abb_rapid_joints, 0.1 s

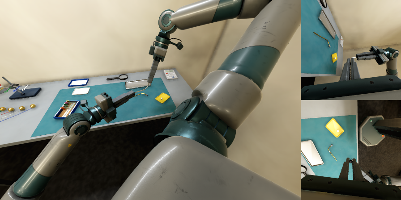R joints 28 125 -31 125 135 -62 -23, 352 -464 213, 14 33 -93, -52 83 22, 13. L joints 53 1 -70 109 -114 32 -97, 391 -350 177, -14 -99 -9, 1 -9 100, 4. Torso joints 605. Camera 97 -71 530, 38 -59 -71, -84 -54 0
T_ROB_R: MoveAbsJ [27.5,124.6,-30.7,125.5,134.9,-62.3,-22.6], vmax, fine, tool0;
T_ROB_R: g_MoveTo 12.9;
T_ROB_L: MoveAbsJ [52.8,1.0,-70.1,109.4,-114.0,31.9,-96.9], vmax, fine, tool0;
T_ROB_L: g_MoveTo 3.9;
Set_torso [604.6];

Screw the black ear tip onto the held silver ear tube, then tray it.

T_ROB_R: MoveAbsJ [19.3,132.8,-31.7,125.4,143.6,-54.8,3.0], vmax, fine, tool0;
T_ROB_R: g_MoveTo 9.5;
T_ROB_L: MoveAbsJ [52.7,0.9,-70.0,109.4,-114.2,32.0,-96.7], vmax, fine, tool0;
T_ROB_L: g_MoveTo 0.0;
Set_torso [603.7];
